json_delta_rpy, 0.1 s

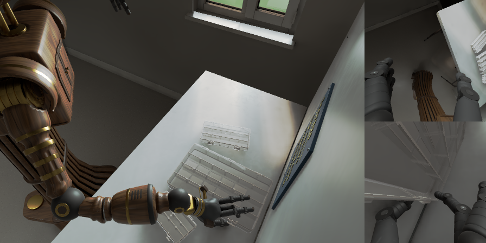R 664 -605 38, 77 -21 -60, 62 4 79, 38, tips 0 -29 145, 23 103 129, 0 27 146, -23 103 129. L 423 378 385, 30 -16 -94, 23 -94 24, 126, tips 0 76 145, 23 -74 147, 0 -74 147, -23 -74 147. Camera 413 -896 945, 16 65 -75, 97 -23 0

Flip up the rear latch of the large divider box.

{"right": {"position": {"x": 0.1, "y": -0.2, "z": -0.7}, "grip": 0.13, "thumb": {"thumb_x": 0.0, "thumb_y": 6.8, "thumb_z": -3.0}, "index": {"index_x": 0.0, "index_y": -2.0, "index_z": 2.0}, "middle": {"middle_x": 0.0, "middle_y": -11.5, "middle_z": -5.0}, "ring": {"ring_x": 0.0, "ring_y": -2.0, "ring_z": 2.0}}}
